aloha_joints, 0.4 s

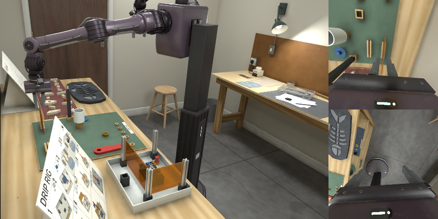R joints 135 31 -128 98 -73 35 149, 504 -182 393, 0 0 -100, 0 -100 0, 110. L joints 65 75 -84 45 -72 9 34, 376 685 135, 0 0 -100, 44 90 0, 20. Torso joints 892. Base. Camera -758 1318 655, 51 -77 -39, -81 -58 8
[1.132, 1.315, -1.474, 0.778, -1.254, 0.158, 0.599, 0.18, 2.348, 0.538, -2.235, 1.706, -1.276, 0.613, 2.607, 1.00, 0.892, 0.000, 0.000, 0.000]

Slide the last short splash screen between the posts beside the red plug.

[1.021, 1.213, -1.489, 0.648, -1.145, 0.228, 0.593, 0.18, 2.348, 0.538, -2.235, 1.705, -1.276, 0.613, 2.607, 1.00, 0.892, 0.000, 0.000, 0.000]
